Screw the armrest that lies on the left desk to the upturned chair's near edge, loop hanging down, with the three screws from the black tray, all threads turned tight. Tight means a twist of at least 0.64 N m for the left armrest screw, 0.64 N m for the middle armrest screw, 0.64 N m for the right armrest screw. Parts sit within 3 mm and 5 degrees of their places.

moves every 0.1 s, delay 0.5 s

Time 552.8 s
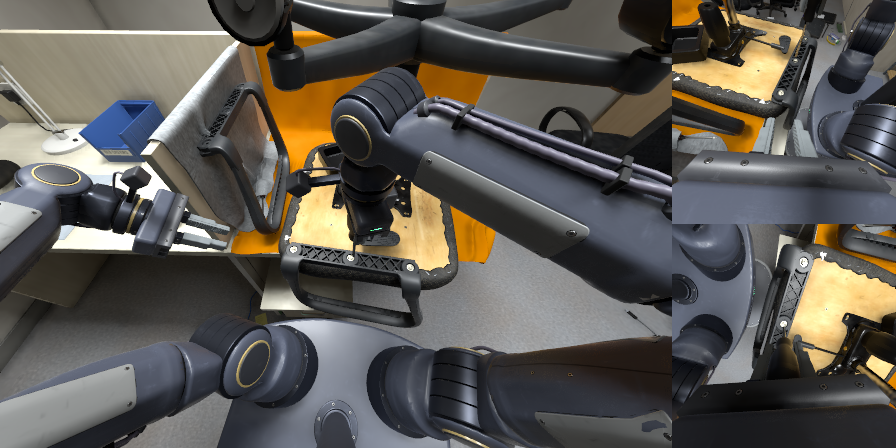C554 R507583311499599511456490589027e565526252 L442593314576565508511500401026e413541234 E509554

R500503499500466496500
R499504500499491499500
R500503499498523503500
R500502499498547506500
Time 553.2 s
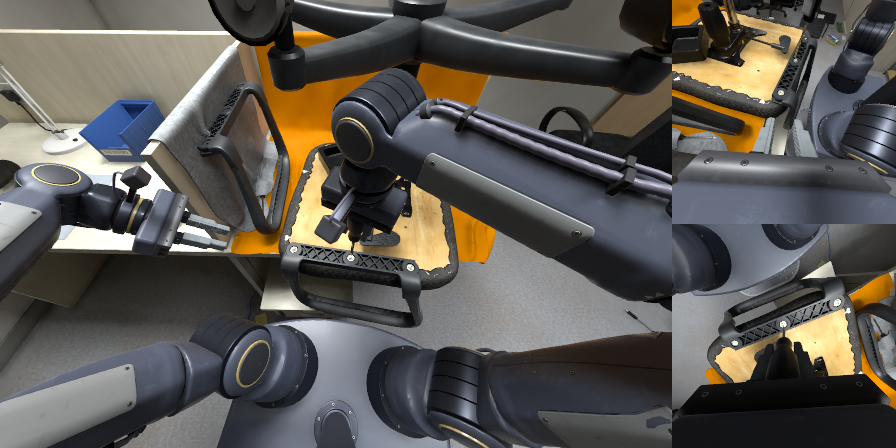C554 R507583311498599512403495523027e567527253 L442594314576565508511500401026e413541234 E509554

R500502499498556507500
R500502499498560508500e496499496
R500502499498559508500
R500502499498560508500
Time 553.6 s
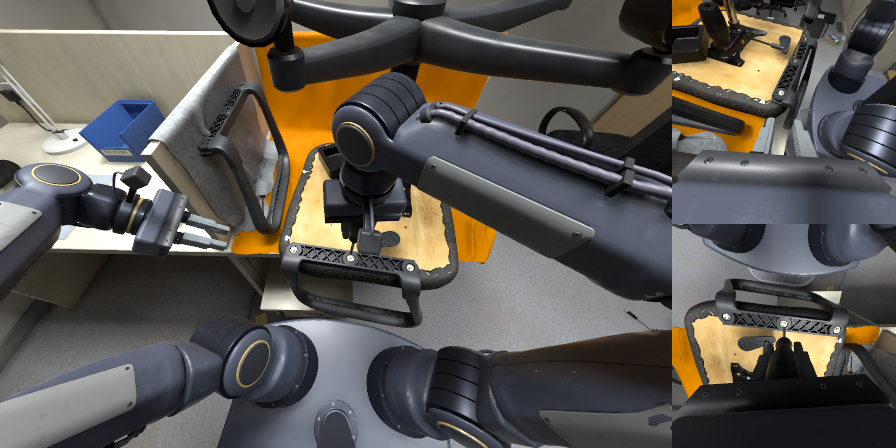C554 R506584311498599512400497509027e567527253 L442594314576565508511500401026e413541234 E509554

R500502501497559508500
R499502500498560508500
R500503500498561508500
R500503500499560508500
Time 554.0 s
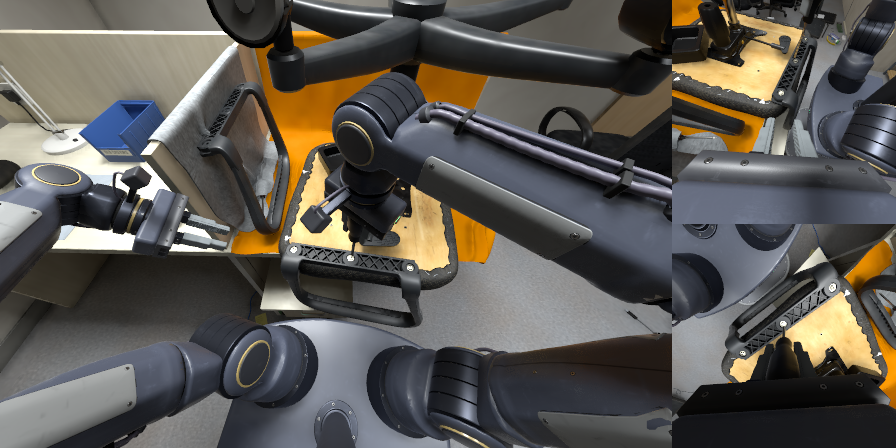C554 R507584311499599512443489581027e566526252 L442594314576565508511500401026e413541235 E509554

R500503500499559508500
R500503500499558508500e498500495
R501503499499559509500
R500503499499560509500
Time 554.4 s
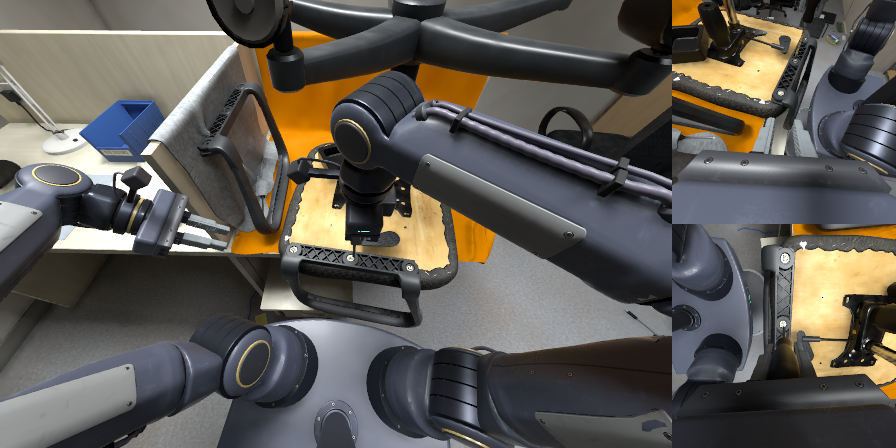C554 R507584311500599511527490596027e565526252 L442594314576565508511500401026e413541235 E509554

R499503500499560508500
R499503501499561508500
R500503500500559508500
R500503501500559508500e498500494
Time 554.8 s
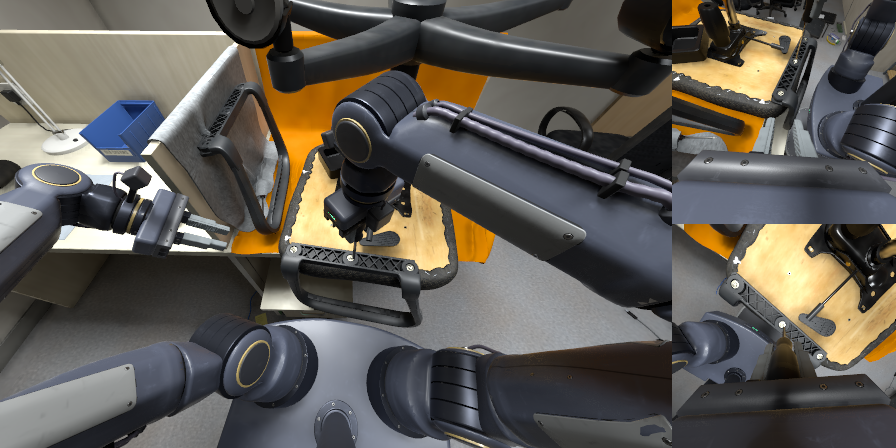C554 R507584311499599511591496540027e564526250 L442594314576565508511500401026e413541235 E509554

R499503501500559507500
R499503502500560506500
R500503502500561507500
R500503501501557506500
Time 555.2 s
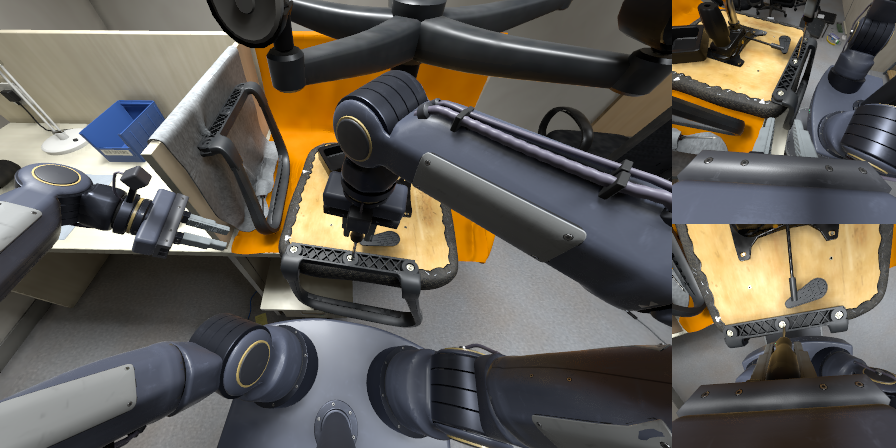C554 R507584311499600510589506454027e563526250 L442594314576565508511500401026e413541235 E509554

R501503501501536504500
R501503502501514501500
hold
hold
